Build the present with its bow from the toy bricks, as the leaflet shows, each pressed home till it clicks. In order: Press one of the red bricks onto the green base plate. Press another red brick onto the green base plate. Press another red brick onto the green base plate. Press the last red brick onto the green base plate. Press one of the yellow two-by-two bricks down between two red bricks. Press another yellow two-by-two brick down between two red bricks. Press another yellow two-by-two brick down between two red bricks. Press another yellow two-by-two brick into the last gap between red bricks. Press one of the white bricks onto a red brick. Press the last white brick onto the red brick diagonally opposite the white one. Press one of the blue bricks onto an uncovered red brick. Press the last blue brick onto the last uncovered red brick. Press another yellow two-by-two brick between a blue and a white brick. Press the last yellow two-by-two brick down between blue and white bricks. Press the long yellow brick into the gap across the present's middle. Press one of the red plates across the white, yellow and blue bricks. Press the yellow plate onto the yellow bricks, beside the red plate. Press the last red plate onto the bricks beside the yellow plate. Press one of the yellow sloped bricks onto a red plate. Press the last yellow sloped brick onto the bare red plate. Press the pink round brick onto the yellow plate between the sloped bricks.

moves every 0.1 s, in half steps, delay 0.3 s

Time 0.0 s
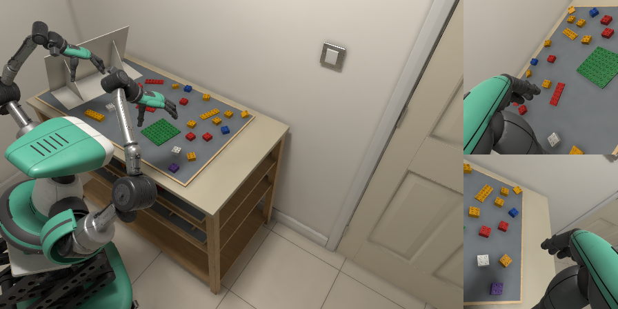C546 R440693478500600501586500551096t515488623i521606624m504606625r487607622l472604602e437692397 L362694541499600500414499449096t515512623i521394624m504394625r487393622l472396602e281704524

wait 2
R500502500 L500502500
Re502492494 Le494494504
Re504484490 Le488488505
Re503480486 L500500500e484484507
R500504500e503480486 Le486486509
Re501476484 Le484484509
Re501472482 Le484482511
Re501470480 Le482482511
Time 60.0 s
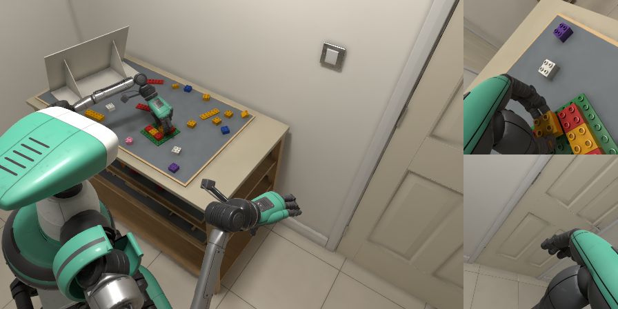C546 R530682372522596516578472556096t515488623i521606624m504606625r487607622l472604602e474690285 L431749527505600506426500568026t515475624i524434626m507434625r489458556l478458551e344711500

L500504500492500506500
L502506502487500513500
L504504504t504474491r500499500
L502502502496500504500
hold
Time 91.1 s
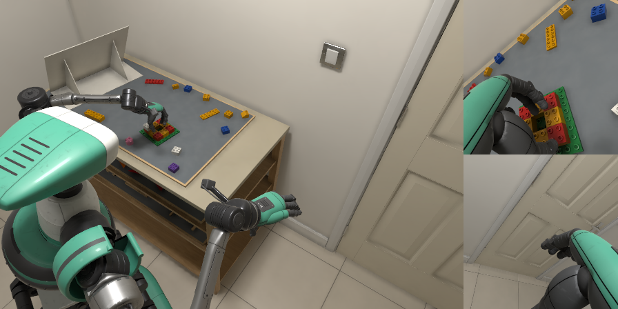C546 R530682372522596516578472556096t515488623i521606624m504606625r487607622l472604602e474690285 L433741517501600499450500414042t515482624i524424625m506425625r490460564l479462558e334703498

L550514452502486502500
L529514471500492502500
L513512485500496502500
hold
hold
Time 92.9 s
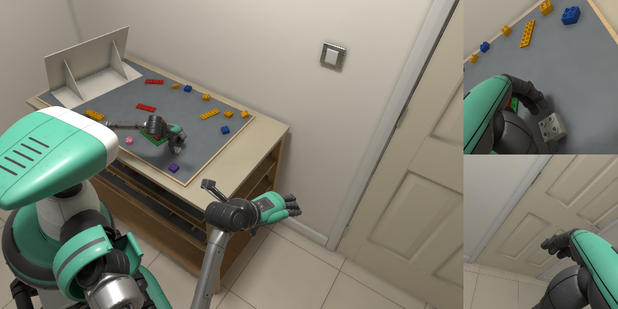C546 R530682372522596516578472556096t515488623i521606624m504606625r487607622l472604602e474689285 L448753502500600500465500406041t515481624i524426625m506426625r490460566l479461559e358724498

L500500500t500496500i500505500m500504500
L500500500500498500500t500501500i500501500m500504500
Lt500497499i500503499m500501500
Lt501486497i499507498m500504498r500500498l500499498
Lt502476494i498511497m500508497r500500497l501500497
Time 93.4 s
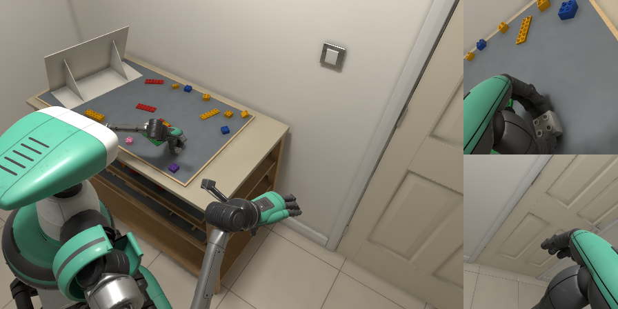C546 R530682372522596516578472556096t515488623i521606624m504606625r487607622l472604602e474689285 L448756502500600500465500406029t515477624i524433626m506432625r490460566l479461559e357725498

Lt502474492i498512496m500510496l501499497
L500496500i498514496m500511496r500500497l501499497
L500490500m500512496r500500497
L500478500l500500498
L500464500r500500497l500500498
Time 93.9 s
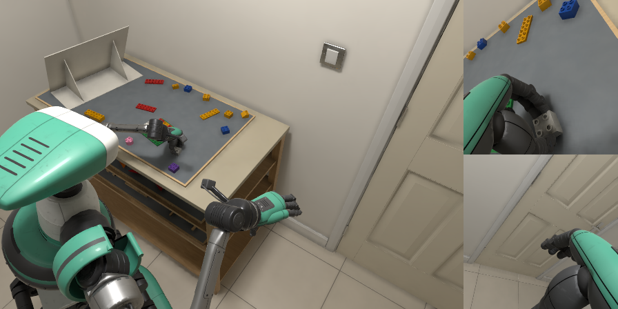C546 R530682372522596516578472556096t515488623i521606624m504606625r487607622l472604602e474689285 L448756502500600500465500406026t515474624i524434625m506433625r490460563l479461557e357725498

L500452502
L498444504500502500500t503475492r500499497l500499498
L493444516500506500500
L488452535500512500500e475466513
L480468557500520500500r499499499l500499499
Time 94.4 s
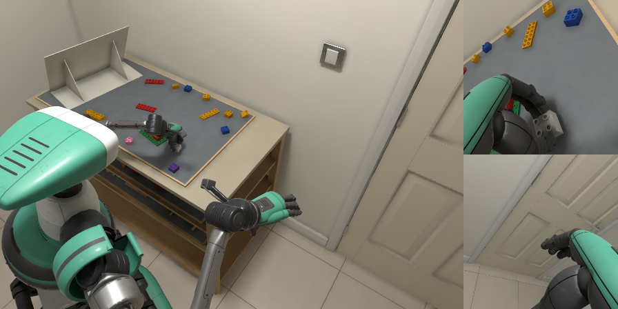C546 R530682372522596516578472556096t515488623i521606624m504606625r487607622l472604602e474689285 L448749502500600500465500406026t515474624i524434625m507433625r491460559l479460553e359724499

L473482579500528500500
L468492591500532498500
L466500592500532498500r500498499
L470508581500528498500
L479516565500522500500
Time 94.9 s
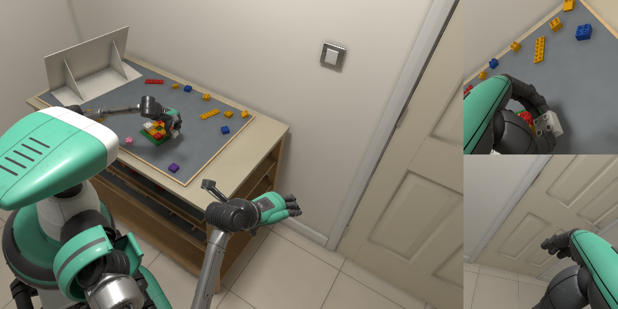C546 R530682372522596516578472556096t515488623i521606624m504606625r487607622l472604602e474690285 L443739516499600500450500414026t515474624i524434625m507433625r490458556l478458551e346713501

L486524543500514500500
L493532522
L496530508502502498500
L498520502
L500512498500500500500
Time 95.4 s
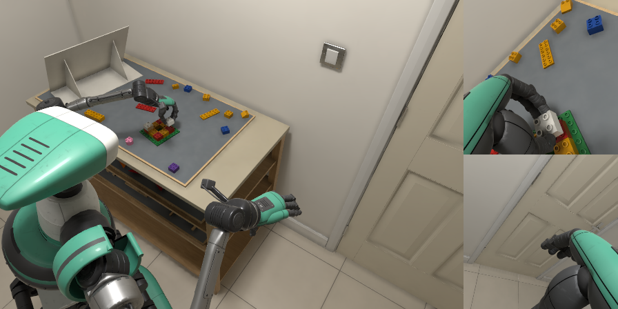C546 R530682372522596516578472556096t515488623i521606624m504606625r487607622l472604602e474690285 L438742533499600500433499425026t515474624i524434625m507433625r490457556l478458551e338707499

hold
hold
hold
L498502500502498500500
L496506502
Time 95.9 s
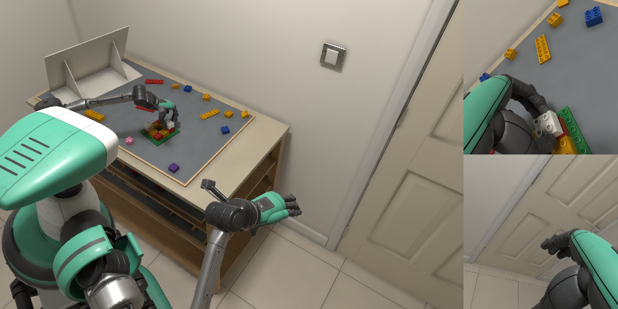C546 R530682372522596516578472556096t515488623i521606624m504606625r487607622l472604602e474690285 L437747533500600500433500426026t515474624i524434625m507433625r490457556l478458551e337707499

L496508502
L498508502500498500500
L500508500
L500510500
L500510500
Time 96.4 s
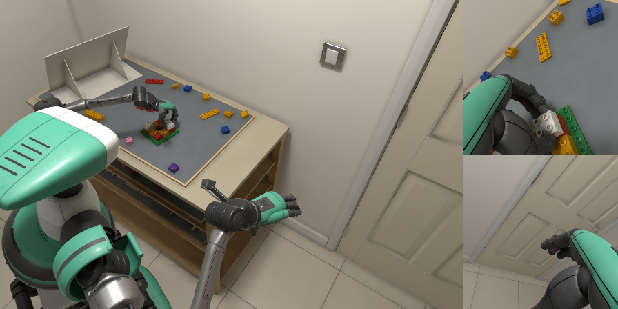C546 R530682372522596516578472556096t515488623i521606624m504606625r487607622l472604602e474690285 L437749534500600501434500425026t515474624i524434625m507433625r490457556l478458551e336707499

L500514500
L500518500
L500520500t504475492m499512495
hold
hold
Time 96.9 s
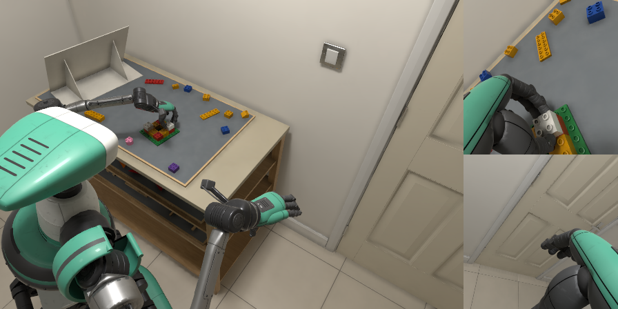C546 R529682371522596516578472556096t515488623i521606624m504606625r487607622l472604602e474690285 L437750534500600501434501425026t515475624i524434625m507433625r490457556l478458551e337707498

hold
L500510500t502487497i499507498m499506498
L500504500t500499500i500500501m500500501
L500504500t500501500i500499500m500499500
L498502498t500501500i500498500m500499500
L498496498t500501500m500498500
L500486500t500502500i500498500m500497500
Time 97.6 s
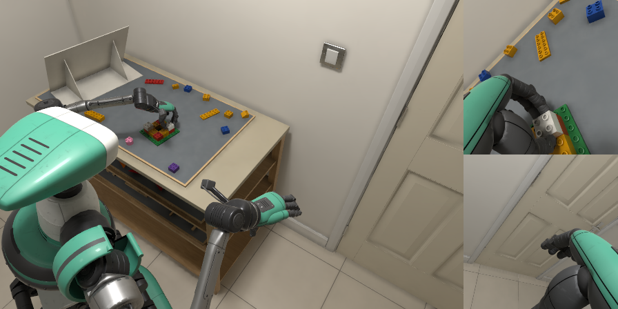C546 R530682372522596516578472556096t515488623i521606624m504606625r487607622l472604602e474690285 L437750534500600501434501425029t515477624i524433626m506432625r490457556l478458551e337708499

L502472500t500504500i500495500m500495500r500502504l500501503
L504462500500502500500r500501503
L516458499500504500500t500502500m500498500r500502506l501502506
L532460501500508500500t500501500i500498500m500498500r500501504l500501503
L556472502500514500500t500502500i500498500m500498500r500500504l500500503
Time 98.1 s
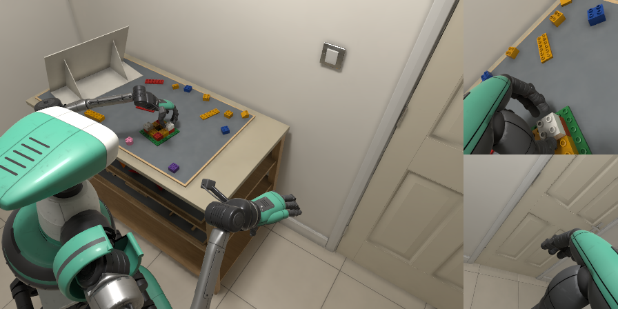C546 R530682372522596516578472556096t515488623i521606624m504606625r487607622l472604602e474690285 L437746534500600501434500425038t515480624i524427626m506427625r490458559l478459553e337707499

L576486503500518500500r500500502l500500502
L592498502500520500500r500500502
L600502502500522500500r500500502
L604502501500524500500r500500502l501500501e602512500
L604504501500526500500r500501501
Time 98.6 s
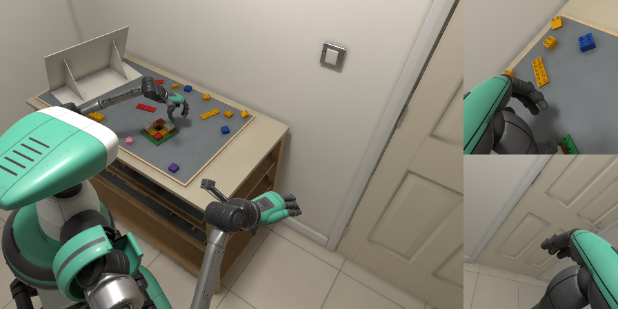C546 R530682372523596516578472556096t515488623i521606624m504606625r487607622l472604602e474690285 L450739534500600500426500433042t514482624i524425626m506425625r490459564l478460558e350714501

L604504503502524498500r500501501
L604506503502524498500l500501501
L598506504502522498500
L590508502500520498500
L574510503500516498500
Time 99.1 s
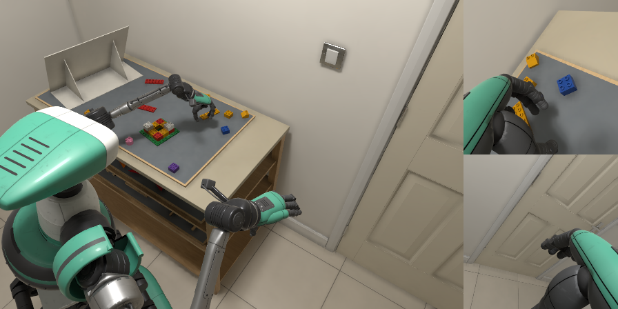C546 R530682372523596516578472556096t515488623i521606624m504606625r487607622l472604602e474690285 L481740535499600500412499453043t514482624i524425626m506424625r490460566l479461559e383717499

L554512504502512498500
L530512503502508498500
L514508503
L504504502
hold
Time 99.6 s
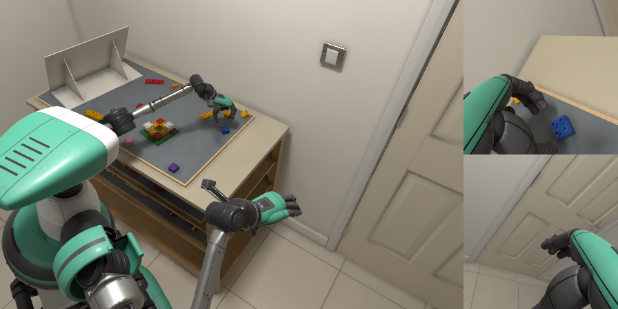C546 R530682372522596516578472556096t515488623i521606624m504606625r487607622l472604602e474690285 L498743535500600500406499465043t514482624i524425626m506424625r490460566l479461560e400712494

hold
L498510502
L498520502
L500534502
L500542502
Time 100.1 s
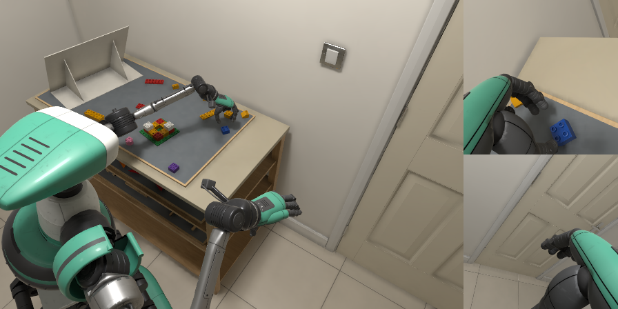C546 R530682372522596516578472556096t515488623i521606624m504606625r487607622l472604602e474690285 L499744536500600500406500466043t514482624i524425626m506424625r490460566l479461560e402712493

L500542500
L500536500t501497500i500504500m500502500
L500526500t501495500i500506500m500505500
L500516500i500506500
Lt500496500i500507500m500505500
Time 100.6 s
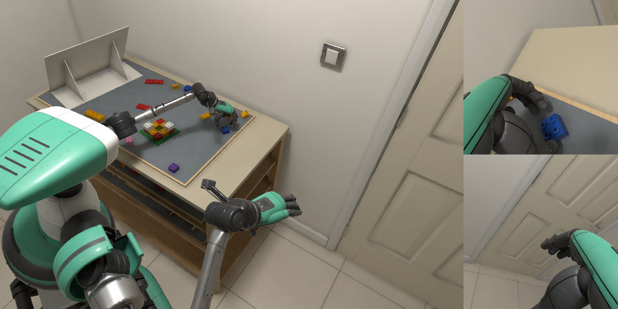C546 R530682372522596516578472556096t515488623i521606624m504606625r487607622l472604602e474690285 L499753536500600500406500466043t514482624i524425626m506424625r490460566l479461560e401715492

Lt500496500i500506500m500505500
Lt500496500i500507499m500505500
Lt500501500i500501499m500505500
Lt500495499i499504499m500501500
Lt501484496i499508498m500504498r500500498l500499498
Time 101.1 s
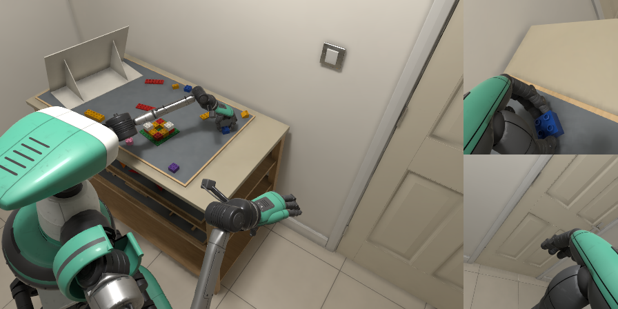C546 R530682372522596516578472556096t515488623i521606624m504606625r487607622l472604602e474690285 L499756536500600500406500466029t515477625i524434626m506433625r490460566l479461560e401716491

Lt502474493i498513497m500508496r500500497l501500497
Lt503473492i498514496m500511496r500500497l501500497
Li498515495m499512495r500500497l501499497
L498494500r500500497l501500497
L498486500r500500497l500500498
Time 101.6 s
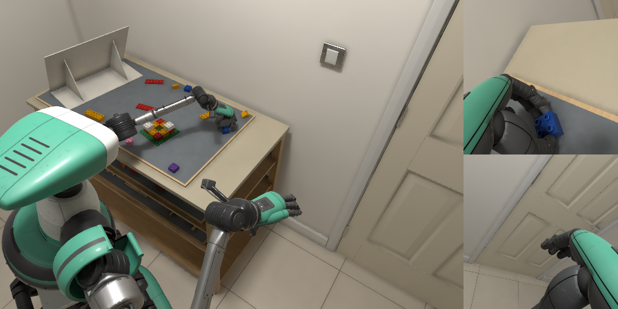C546 R530682372522596516578472556096t515488623i521606624m504606625r487607622l472604602e474690285 L499756536500600500406500466026t514476624i524435626m507434625r490460564l479461558e401716491

L498472498500498500500r500500497l500500498
L494462498
L478458495500496500500t504473492m500511496r500499497l500499498
L458460494500492500500
L433470489500486500500e425514531
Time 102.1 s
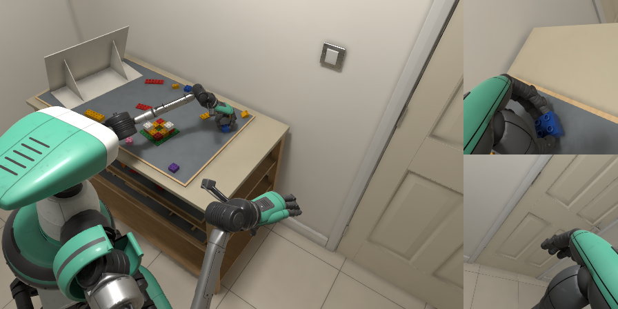C546 R530682372522596516578472556096t515488623i521606624m504606625r487607622l472604602e474690285 L499752536500600500406500465026t514476624i525436626m506434625r491460559l479460554e401716492

L415478486500484500500r499499499l500499499e407516532
L403486482498482502500
L399488480498480502500
L397488481498478500500t505473492r500498499l500499499
L395490481498480500500
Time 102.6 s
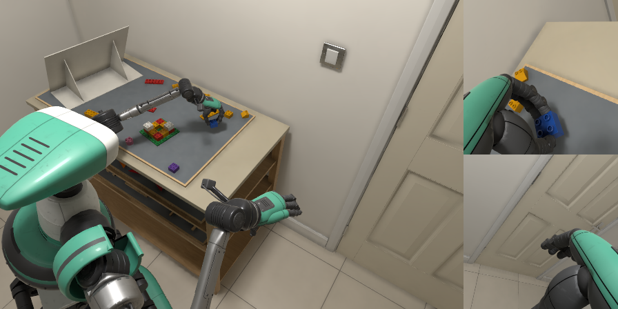C546 R530682372522596516578472556096t515488623i521606624m504606625r487607622l472604602e474689285 L483744533501600501410501456026t514476624i525436626m507434625r490459557l478459552e386718498

L393490483498480502500
L393488483498480502500
L395488483498478502500
L397490483498478502500
L403492484500480500500
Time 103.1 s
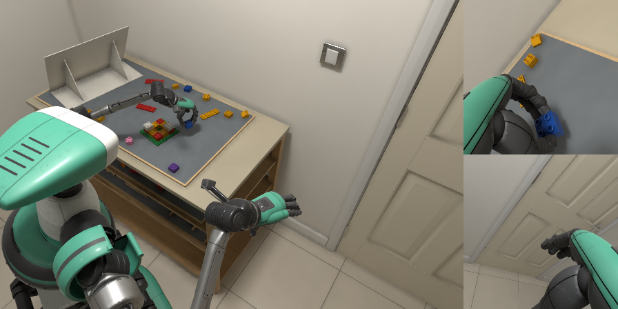C546 R530682372522596516578472556096t515488623i521606624m504606625r487607622l472604602e474690285 L453741528501600500422501438026t515476624i525435626m507434625r490457556l478458551e352716501

L411496486500484500500
L431508487498488502500
L452518490498490502500
L474526495
L490528500
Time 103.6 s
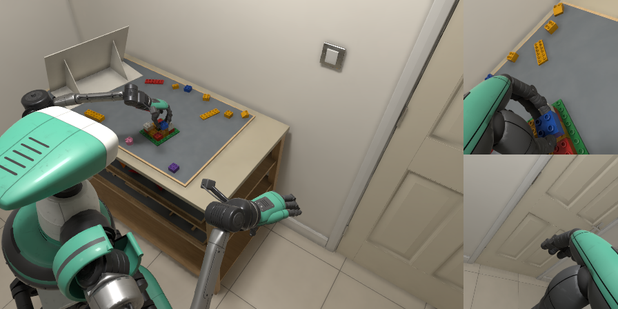C546 R529682372522596516578472556096t515488623i521606624m504606625r487607622l472604602e474689285 L429740523500600501433501426026t515476624i525435626m507434625r490457556l478458551e327691495

L498524502
L498516500
hold
L500500500
hold
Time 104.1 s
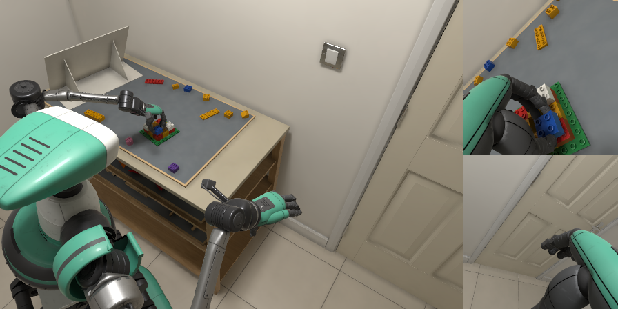C546 R530682372522596516578472556096t515488623i521606624m504606625r487607622l472604602e474690285 L426746523500600500434500424026t515476624i525435626m507434625r490457556l478458551e325685494

hold
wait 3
L502498498
hold
hold
hold
